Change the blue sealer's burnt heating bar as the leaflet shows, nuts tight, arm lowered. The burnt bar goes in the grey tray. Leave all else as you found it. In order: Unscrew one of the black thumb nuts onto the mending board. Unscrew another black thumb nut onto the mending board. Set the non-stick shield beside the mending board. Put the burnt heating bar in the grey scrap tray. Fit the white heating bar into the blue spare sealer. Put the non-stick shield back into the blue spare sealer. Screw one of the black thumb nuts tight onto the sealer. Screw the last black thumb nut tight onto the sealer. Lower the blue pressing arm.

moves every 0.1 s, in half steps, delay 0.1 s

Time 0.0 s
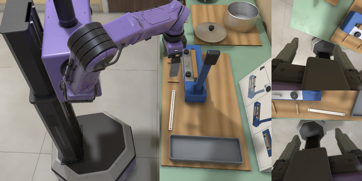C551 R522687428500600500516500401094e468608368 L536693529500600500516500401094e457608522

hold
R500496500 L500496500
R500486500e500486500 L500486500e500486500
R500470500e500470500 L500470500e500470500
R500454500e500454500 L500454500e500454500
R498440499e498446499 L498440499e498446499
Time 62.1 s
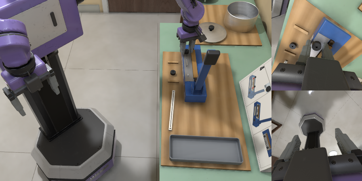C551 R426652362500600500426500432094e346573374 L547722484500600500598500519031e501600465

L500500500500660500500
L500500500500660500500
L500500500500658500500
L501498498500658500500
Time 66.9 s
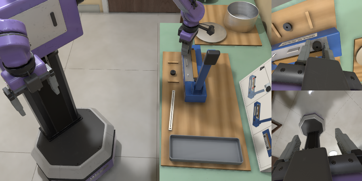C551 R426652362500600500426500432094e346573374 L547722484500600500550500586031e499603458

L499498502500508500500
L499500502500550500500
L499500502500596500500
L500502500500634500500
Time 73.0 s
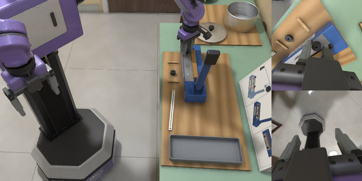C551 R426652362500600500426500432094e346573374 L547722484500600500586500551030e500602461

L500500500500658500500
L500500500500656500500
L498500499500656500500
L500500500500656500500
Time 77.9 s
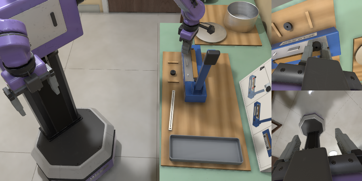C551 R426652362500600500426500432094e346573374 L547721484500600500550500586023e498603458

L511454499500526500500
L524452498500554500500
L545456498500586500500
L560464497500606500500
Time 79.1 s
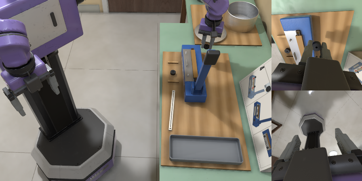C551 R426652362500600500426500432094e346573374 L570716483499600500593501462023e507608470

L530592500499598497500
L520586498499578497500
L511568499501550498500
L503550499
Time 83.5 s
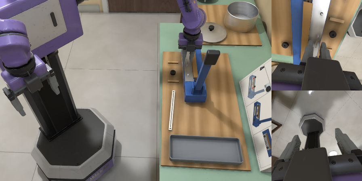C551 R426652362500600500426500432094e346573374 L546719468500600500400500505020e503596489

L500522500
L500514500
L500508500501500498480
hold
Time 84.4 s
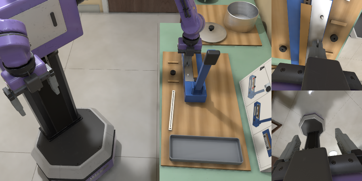C551 R426652362500600500426500432094e346573374 L546724467500600500400500505003e505599487

L500476500
L498468499
L498460499
L505456498
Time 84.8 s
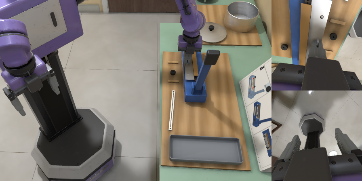C551 R426652362500600500426500432094e346573374 L546721467500600500400500505003e503597487

L537462489
L576476482
L611508472
L629538462
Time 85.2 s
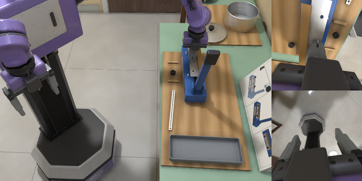C551 R425652362500600500426500432094e346573374 L552715465500600500400500505003e502595488

L623572449
L602594436
L565594427499498497500
L532582424
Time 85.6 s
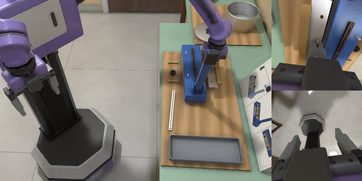C551 R426652362500600500426500432094e346573374 L571726457499600501400499505003e512614482

L511562443
L501544465
L501528485
L499518496
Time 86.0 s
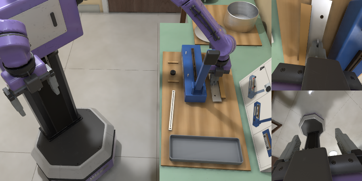C551 R426652362500600500426500432094e346573374 L574736448500600500400500504003e514628474

hold
hold
hold
L500500500500500500515
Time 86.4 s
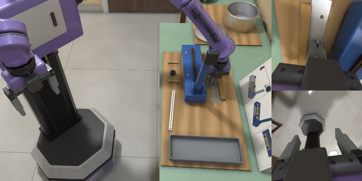C551 R426652362500600500426500432094e346573374 L574738448500600500400500504003e514630474

hold
hold
hold
L498498499
L498484499
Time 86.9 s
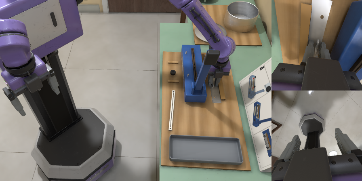C551 R426652362500600500426500432094e346573374 L574738448500600500400500504018e514630474

L497464501
L494436513497500501500
L485414531494500500506
L471400560489500501500
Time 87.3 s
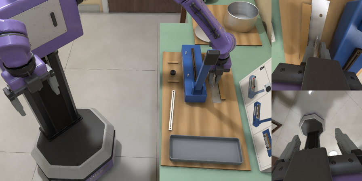C551 R426652362500600500426500432094e346573374 L573732449500600499400500504018e514626475

L453400588487500502500
L440414613484502503500
L430436626484502503500e450414633
L428462625484502503500
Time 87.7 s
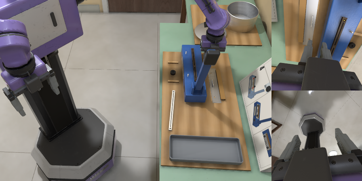C551 R426652362500600500426500432094e346573374 L567716463501600492400501505024e510608490

L433484617486500504500
L446500589489500502500
L462508563
L477508537
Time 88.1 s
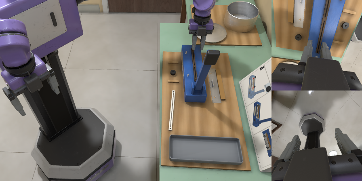C551 R426652362500600500426500432094e346573374 L557713480500599483400501505024e502600509

L490506518499500502500
hold
hold
hold
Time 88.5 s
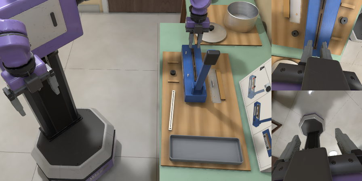C551 R426652362500600500426500432094e346573374 L555714483499598483400500505024e500600513

L501516509
L502534513
L502550513
L501554509
L501544504
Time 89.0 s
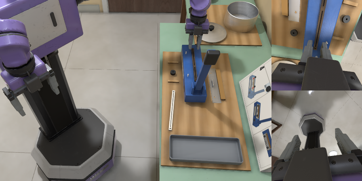C551 R426652362500600500426500432094e346573374 L555718485499598483400500505024e502602514

L499530502
L498516499
L498508499500500500476
hold
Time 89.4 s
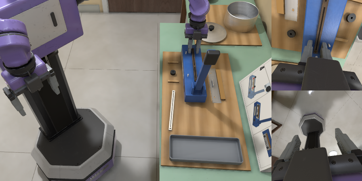C551 R426652362500600500426500432094e346573374 L555724485499598483400500505024e504606514

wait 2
L500500500
L500498500
L500494500
L500486500
L500480500
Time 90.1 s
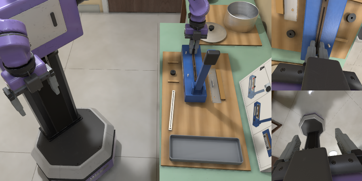C551 R426652362500600500426500432094e346573374 L555724485499598483400500505011e504607514

L500470500
L495464496
L463462483
L429466465
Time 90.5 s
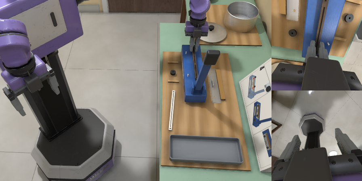C551 R426652362500600500426500432094e346573374 L555720485499598483400500505011e503604514

L402472433500496500500
L393476404500490500500
L401484375500470500500
L415492359499450502500
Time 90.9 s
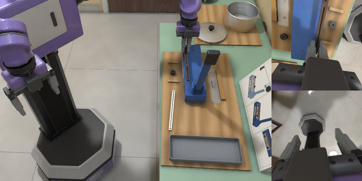C551 R426652362500600500426500432094e346573374 L543715477500598483400500503011e498594509

L433500348499432502500
L446504342499424502500
L458508338498418499500
L468512335498416499500
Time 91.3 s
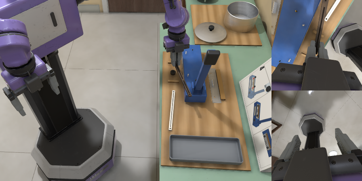C551 R426652362500600500426500432094e346573374 L531714453505599484404500471011e495587485

L476516334498416499500
L483518332497416501500
L490520330496418501500
L495522327496420501500
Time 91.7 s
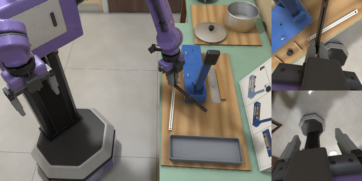C551 R426652362500600500426500432094e346573374 L527716428512599489428501431011e486589456

L502524327496424499500
L506526327498428499500e442602391
L511526326498434499500e476608422
L516526328498440499500e511616449
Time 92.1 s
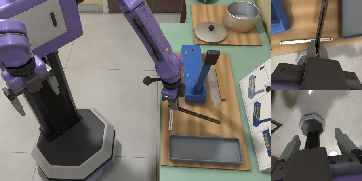C551 R426652362500600500426500432094e346573374 L527720401516599495464501407011e473602434

L521526340498458499500e536622470
L527524357496474499500e548630484
L527518391497488497500e542616495
L526510424
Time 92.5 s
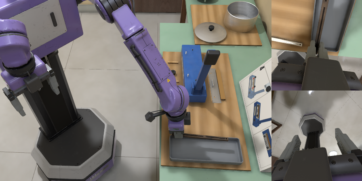C551 R426652362500600500426500432094e346573374 L529725374516599499490501400011e476622427

L519504458
hold
hold
hold
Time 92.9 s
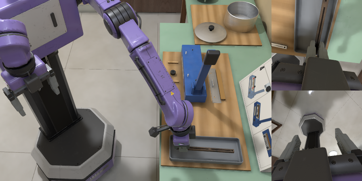C551 R426652362500600500426500432094e346574374 L532727364517599499492500400011e480634426

hold
hold
hold
L497518503
L494536506500502500500
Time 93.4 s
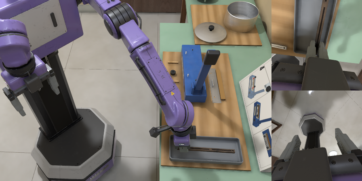C551 R426652362500600500426500432094e346574374 L533727364517598499492500400011e480635427

L494552506
L497552503
L499544502
L500530500
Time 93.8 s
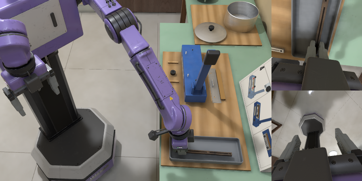C551 R426652362500600500426500432094e346574374 L532734365517599499492500400011e480639427

L500516500
L500508500500500500513
hold
hold
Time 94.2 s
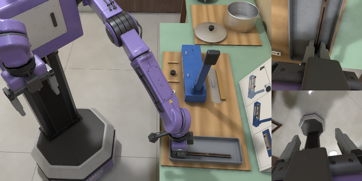C551 R426652362500600500426500432094e346574374 L532737365517598499492500400024e480643427

L500502500
L500500500
L500492500
L500482500
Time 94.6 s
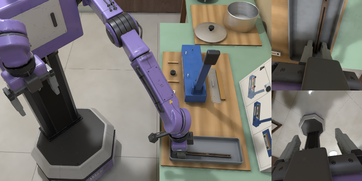C551 R426652362500600500426500432094e346574374 L532737365517599499492500400024e481644427

L500466500
L500454506500504500500
L498452531499522502500
L493458565501544504516
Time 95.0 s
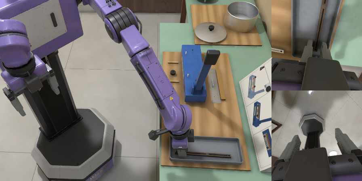C551 R426652362500600500426500432094e346574374 L532732365517598498490500400024e480639427

L488462597504568508500
L483462619505588510500
L478462628507602511500
L475462629507610511500
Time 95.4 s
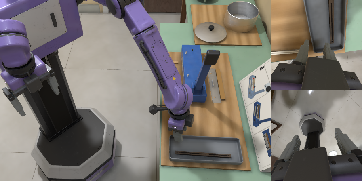C551 R426652362500600500426500432094e346574374 L531726381512599494455501411040e483619431

L476466627509614510500
L478468628509614510500
L485472632512612508500
L490474634513610506500
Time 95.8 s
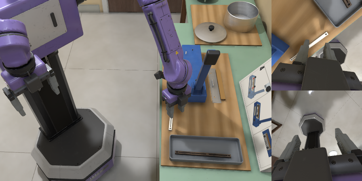C551 R426652362500600500426500432094e346574374 L527720401504600494411501454040e491604447

L497480632512598502500
L503486621510582501500
L507492597508554501500
L508496570
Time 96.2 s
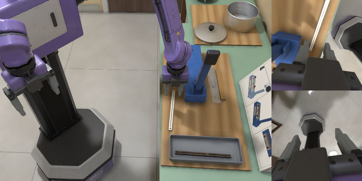C551 R426652362500600500426500432094e346574374 L526717422500600498400500505040e497596464

L507500541
L504500520
L502500507
hold
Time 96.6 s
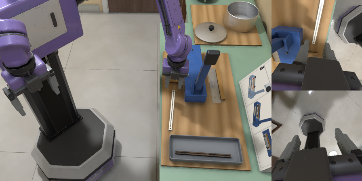C551 R426652362500600500426500432094e346574374 L527717428500600500401500513040e499595471

L500500500500500500500
L500500500
L501508498500500500483
L501524498
L504544495500502500500
L504560493
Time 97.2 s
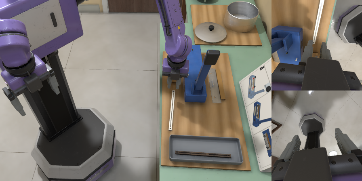C551 R426652362500600500426500432094e346574374 L527717429500600500401500513023e499596470

L505570491
L504574493500502500500
L504570495
L501564496
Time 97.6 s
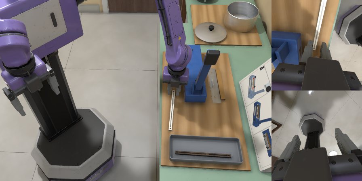C551 R426652362500600500426500432094e346574374 L528728427500600500401500514023e502603465

L501550498
L500536500
L500522500
L500512500
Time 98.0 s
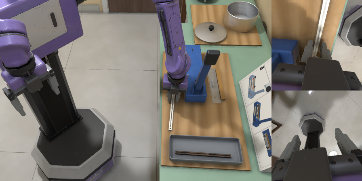C551 R426652362500600500426500432094e346574374 L528737427500600500401500515023e504610462

L500506500500500500477
hold
hold
hold
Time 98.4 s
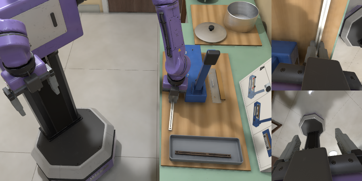C551 R426652362500600500426500432094e346574374 L528739427500600500401500515011e505611461

L499492502
L499480502
L497464520
L495452553500498500500
L500442593500496500500
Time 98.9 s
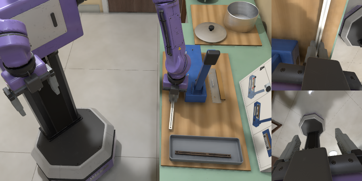C551 R426652362500600500426500432094e346574374 L529737427500600500401500515011e504609462

L507436627500494500500
L522436647500492500500
L536442656500492500500
L555450654502490501500
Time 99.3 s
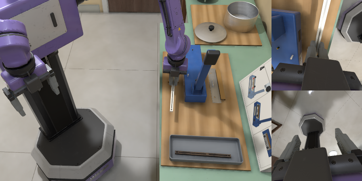C551 R426652362500600500426500432094e346574374 L529728442500600500401500513011e503598476

L574458650501490503500e496492636
L590470634502492501500e502514619
L600486608502494501500
L594500572502496501500
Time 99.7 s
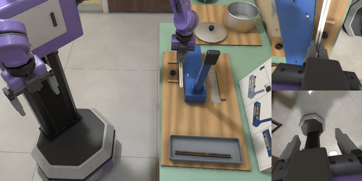C551 R426652362500600500426500432094e346574374 L540719468500600499400500507011e502595498

L576510532
L551510507
L527508496
L512502496
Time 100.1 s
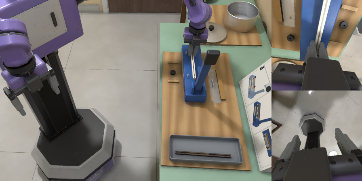C551 R426652362500600500426500432094e346574374 L553720477499600500400499505011e505602504

hold
hold
hold
L502504507
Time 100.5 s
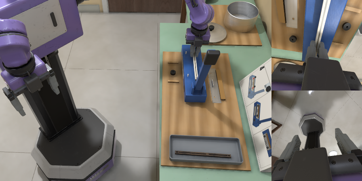C551 R426652362500600500426500432094e346574374 L555720476500600500400500505011e506603504

L500508513
L501512517
L500512513
L499512508
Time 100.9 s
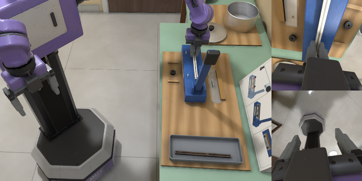C551 R426652362500600500426500432094e346574374 L555721478500600500400500505011e506604504

L499512502
L500512500
L500512500
L500512500
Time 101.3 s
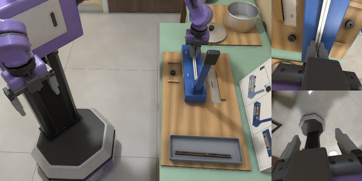C551 R426652362500600500426500432094e346574374 L555724479500600500400500505011e506605505

L500512500
L500510500
hold
hold
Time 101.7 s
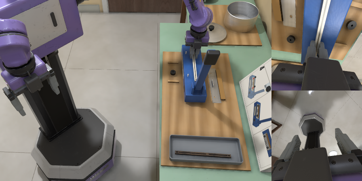C551 R426652362500600500426500432094e346574374 L555725479500600500400500505011e507606504

hold
hold
L500502500500498500511
hold
hold
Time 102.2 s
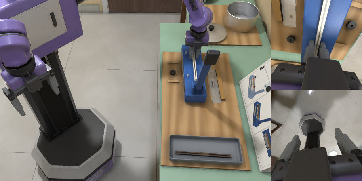C551 R426652362500600500426500432094e346574374 L555725479500600500400500505022e507606504

hold
L500494500
L500482500
L508470488
L524466466
